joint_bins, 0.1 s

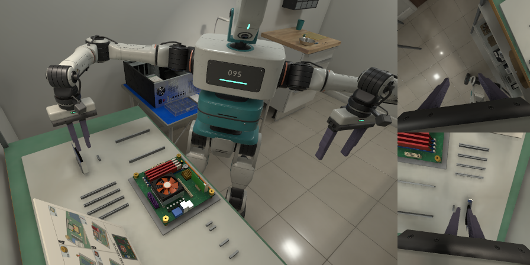R joints 105 75 -99 93 -86 95 -32, 440 -466 128, 1 0 -100, 76 -65 1, 21. L joints 118 87 -92 128 108 -109 -109, 299 368 199, 0 0 -100, 45 -89 0, 90. Torso joints 362. Base. Camera 950 28 703, -77 -13 -63, -23 97 7

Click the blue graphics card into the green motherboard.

126 129 128 123 127 126 122 42 128 128 128 128 128 128 128 178 128 128 128 128
